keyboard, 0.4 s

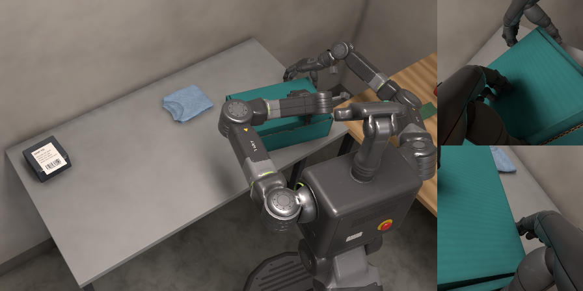R 367 1478 1409, -14 98 -11, -96 -10 25, 96, tips 15 -12 123, 21 98 126, 4 106 125, -13 107 121, -28 103 103. L 345 1428 1230, -3 100 9, 33 10 -94, 85, tips 15 2 125, 21 -95 126, 3 -101 125, -12 -90 122, -28 -92 108. Base. Camera 1560, 3 80 60, 100 -3 0

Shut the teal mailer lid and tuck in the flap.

R> index -1 1 -1 L> f3 k5 l2 x24
